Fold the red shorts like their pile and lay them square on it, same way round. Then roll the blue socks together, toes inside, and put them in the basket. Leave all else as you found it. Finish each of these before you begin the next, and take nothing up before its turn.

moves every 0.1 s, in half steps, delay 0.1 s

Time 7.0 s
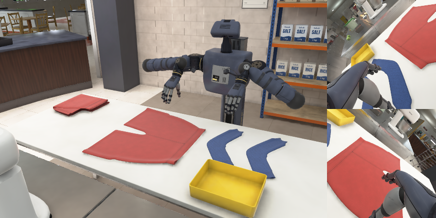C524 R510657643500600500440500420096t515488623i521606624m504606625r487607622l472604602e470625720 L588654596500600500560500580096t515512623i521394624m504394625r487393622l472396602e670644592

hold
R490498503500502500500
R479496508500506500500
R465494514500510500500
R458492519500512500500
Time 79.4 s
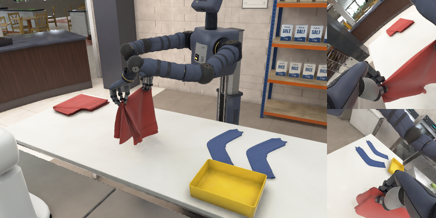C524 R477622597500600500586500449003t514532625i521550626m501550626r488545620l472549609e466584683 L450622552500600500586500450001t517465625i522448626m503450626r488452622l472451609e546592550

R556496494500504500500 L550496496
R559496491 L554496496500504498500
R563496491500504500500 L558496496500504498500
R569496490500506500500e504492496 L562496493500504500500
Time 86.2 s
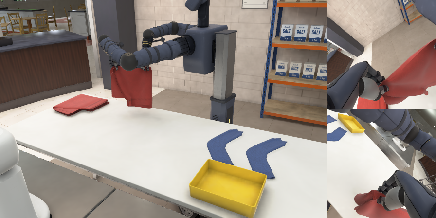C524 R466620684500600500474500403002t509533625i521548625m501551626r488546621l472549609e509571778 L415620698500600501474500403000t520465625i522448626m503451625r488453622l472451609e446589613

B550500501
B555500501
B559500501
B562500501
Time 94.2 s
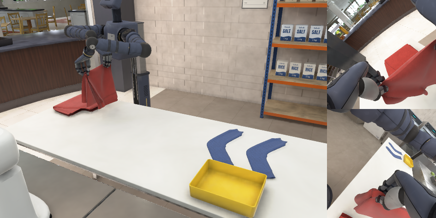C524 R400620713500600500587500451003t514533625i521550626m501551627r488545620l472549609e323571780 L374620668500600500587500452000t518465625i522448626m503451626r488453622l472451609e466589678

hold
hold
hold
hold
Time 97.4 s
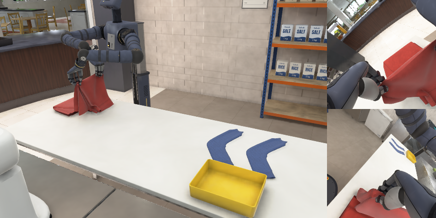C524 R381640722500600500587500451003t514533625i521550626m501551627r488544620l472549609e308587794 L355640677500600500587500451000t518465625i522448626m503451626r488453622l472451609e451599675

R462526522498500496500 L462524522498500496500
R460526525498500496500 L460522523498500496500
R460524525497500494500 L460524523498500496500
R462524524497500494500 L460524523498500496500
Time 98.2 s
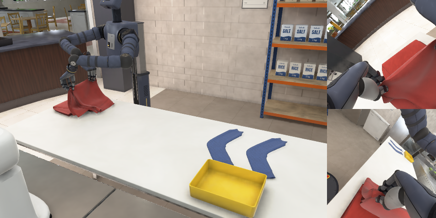C524 R365652732509599495587490451003t514533625i521550626m501552627r488545620l472549609e298599812 L339652686506600497587493451000t518465625i522448626m503451626r488453622l472451609e433606676

R468532520495500491500 L466530518495500494500
R468532520495500492500 L468530518497500494500
R468530520495500492500 L470530517497500494500
R470530519495500491500 L470530517495498494500
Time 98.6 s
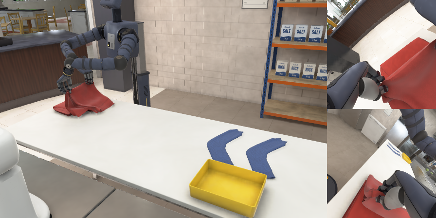C524 R357659736516598491586482452003t514534625i521550626m501552627r488545620l472549609e297607821 L331659690511599494586487451000t518465625i522448626m503451626r488453622l472451609e424609678

R470530517497500490500 L470528517495500494500
R470528517495500492500 L472526517495500492500
R472526517495500491500 L472524515495500492500
R474524517495502491500 L474522515495500494500
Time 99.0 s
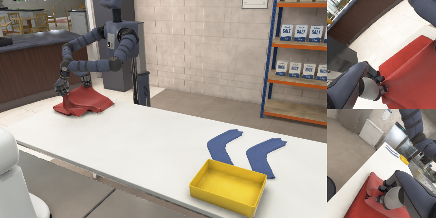C524 R352665739522597488584475452003t514534625i521551626m501552627r488545620l472549609e297614829 L326665693516598491586482452000t518465625i522448626m503451626r488453622l472451609e415611681

R475522515495500492500 L475522515497500494500
R477522515495500492500e503518524 L477522515497500494500
R477520515497500492500e502514522 L477520513495500494500
R479518512497500492500e504514520 L479516510
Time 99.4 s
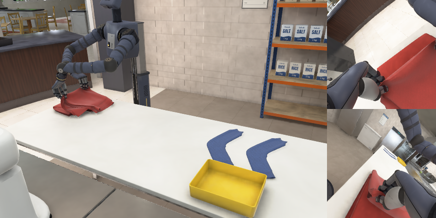C524 R347670742528595484582468453003t514534625i521551626m501552627r488545621l472549609e298619835 L321670696520597489585477452000t518465625i522448626m503451626r488453622l472451609e408613684

R481516512495500492500 L481514510498500496500
R483514512 L485514510498500496500
R487512510498500496500 L487510508498500496500
R492506505 L492504505
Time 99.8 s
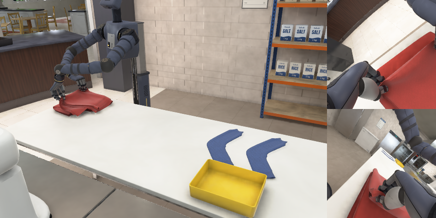C524 R343673744532593482581463454003t514534625i521551626m501552627r488545621l472549609e299622838 L317673698523596487584473453000t518465625i522448626m503451626r488453622l472451609e403614686

hold
hold
hold
L500500500
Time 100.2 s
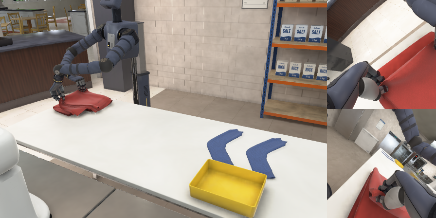C524 R343674744533593481581462454003t514534625i521551626m501552627r488545621l472549609e299622838 L317673699524596487584473453000t518465625i522448626m503451626r488453622l472451609e402614687

R496502502 L496502500
R492506505500500498500 L492506503500498498500
R489508507498500496500 L487508508498498496500
R485510510497502494500 L485510510498500496500
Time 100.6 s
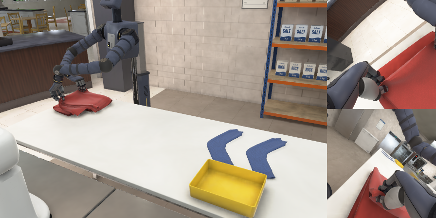C524 R342674745534592481580461455003t514534625i521551626m501552627r488545621l472549609e300623839 L316674699525596487584472453000t518465625i522448626m503451626r488453622l472451609e400614688

R481514512497502494500 L481512512498500496500
R479516514497500494500 L481514510497500494500
R479516512495500492500 L479514510495500494500
R479516512495500492500 L479514512496500496500
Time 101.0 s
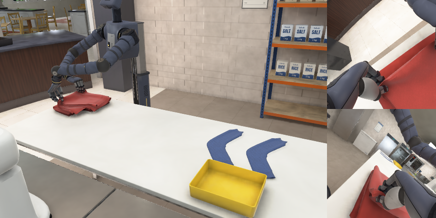C524 R338677747538590479578457455003t513534625i521551626m501552627r488545621l472549609e301626841 L312677701528595485583468454000t518465625i522448626m503451626r488453622l472451609e394614692

R479516512497500494500 L479514512498500496500
R481514512497500494500 L479514510498500496500
R483512510497500494500 L483512510498500496500
R485512510 L487510508498500496500
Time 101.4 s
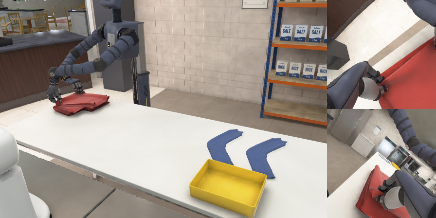C524 R334680749542587476576451457003t513534625i521551626m501553627r488546621l472549609e303628843 L308680704531593483582464454000t518465625i522448626m503451626r488453622l472451609e388615696

R491510507500500498500 L491506505
L494504503
hold
hold
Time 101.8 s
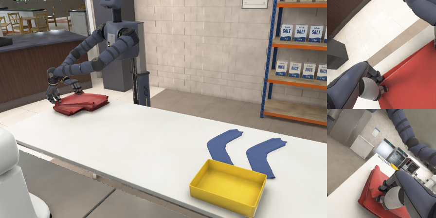C524 R333681750544586475575450458003t513534625i521551626m501553627r488546621l472549609e303629843 L306681705532593482581463455001t518465625i522448626m503451626r488453622l472451609e387615698

hold
R496502502505500506500t507543477i497476488m504486492r500499499l500502500 L496498500502500504500t503459478i496525488m502511494r500498500l500499500
R496500502508500513500t504524490i499494497m503496496r500503499l499509501 L496496500505500508500t500477490i498507496m501499497r499490501l498492501
R496498502510502515500t502500498i500510499m502510498r499514501l499516501 L496496500505500509500t497501499i499491499m501486500r500485500l499483501
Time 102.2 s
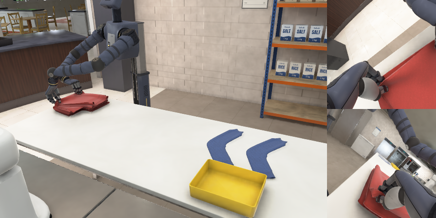C524 R332681750540589477578454457004t513534625i521552626m500554627r488548621l472551609e302628843 L306681705530594483582466454001t518464625i522447627m502449626r487450622l472449609e388615697

R498496502510502515500t502490500i500516500m503514499r498520501l500517500e484472500 L496496500505500509500t497510500i499490499m501485500r499479501l500481500e517500486
R498494502510500515500t501488500i499518499m503514498r500518500l501510499 L496494502507498511500t497514500i500486498m502485499r501487499l502488499
R496492500508500515500t501489500i499512499m502509499r501511500l501508499 L498494502507498511500t498513500i500488499r500493499l501494499
R498492500508500515500t500497500i500503499m501503500r501504500 L500496500505500509500t499504500i500494500m501496500
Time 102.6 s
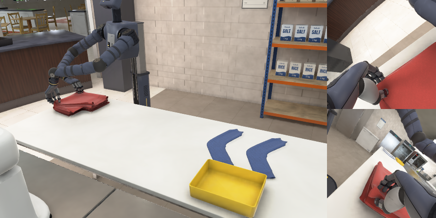C524 R331680751530594483582466453031t515524624i521571625m504569625r487568621l472568609e299622843 L305680705523597488585474453029t515475624i521431625m504431625r488432622l472431609e391616695

R500492500508500515500i500498500m500499501 L498494500505500509500i500500501m500500501
R500492500508500515500t500502500 L498494500505500509500t500498501
R498494502508500513500i500498500 L498496502505500509500m500501500
R492496505505500508500t500501500i500499500 L493498507505500508500
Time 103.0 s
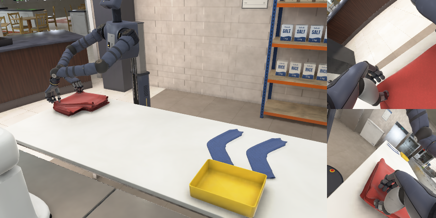C524 R330679752519598489585478452029t515525624i521569625m504568626r488569621l472571609e297618841 L304679706516598491586482452029t515475625i521431626m504431626r487431621l472430609e394617693

R487498508504500504500 L487500508
R483500510502500502500 L483500510502500502500
R483500510 L483498510502500504500
R483500510500500502500 L485498510
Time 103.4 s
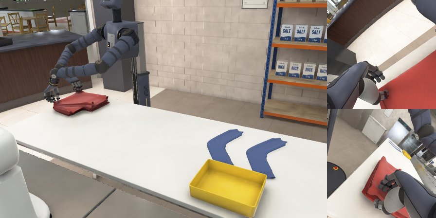C524 R327679753517598490585480451028t515525624i521569625m504568626r488569621l472571609e296617843 L301679708513599493586485452029t515475625i521431626m504431625r487431621l472430609e392618695

R485500510 L487498508500500504500
R483498510502500502500 L485498508502500504500
R483500510 L485500510502500504500
R483500508500500502500e496490504 L483500510502500504500
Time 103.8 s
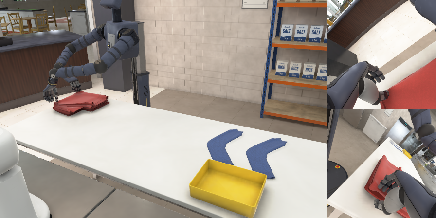C524 R323679756516598491585482451028t515525624i521569625m504568626r488569621l472571609e296616844 L297679710510599495587489452029t515475625i521431626m504431625r487431621l472430609e390618697

R485496510500500502500 L485496508500500504500
R491478507 L491478505503500506500
R494460503502500502500 L496458502503500508500
R496450500502500504500 L500448500505500508500
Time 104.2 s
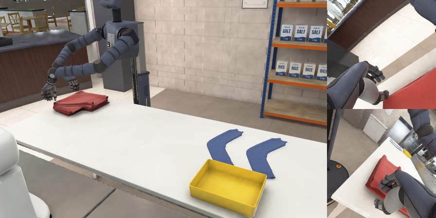C524 R321674757515599492586483451028t515525624i521569625m504568626r488569621l472571609e295613846 L295674711506600496587493452029t515475625i521431626m504431625r487431621l472430609e390617696

R498448502502500504500 L500448500505500508500
R498450502 L500450500505500508500
R496454502500500502500e490470503 L500454502505500508500
R498470502e492478501 L500472500
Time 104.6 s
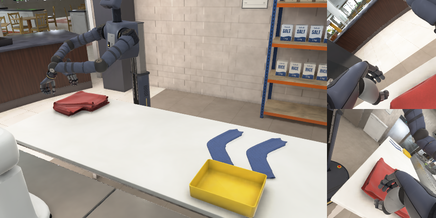C524 R320664757512599493586486451028t515525624i521569625m504568626r488569621l472571609e293607847 L295663711501600500587499451029t515475625i521431626m504431625r487431621l472430609e393615693

L500490500e501492494
hold
hold
R496496500502504500500t500495500i500504500m500505499r500504500l500504500 L512492499t500503500i500497500m500497500r500497500l501496500
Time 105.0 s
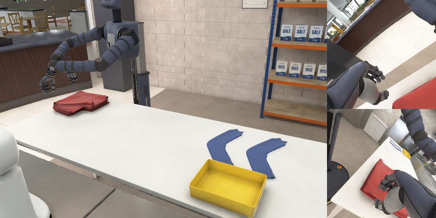C524 R320662757512599493586486451028t515525624i521569625m504568626r488569621l472571609e292606847 L295662711500600500587500451029t515475625i521431626m504431625r487431621l472430609e393614692

R494492501502510500500l500505500 L526482495500498500500t500504500i500496500m500496500r500495500l501495500
R492488501502514502500m500504500 L537476492500496500500
R492488503500516502500 L543476491500496500500l500498500
R490486503502520502500i500501500 L549472490500496500500
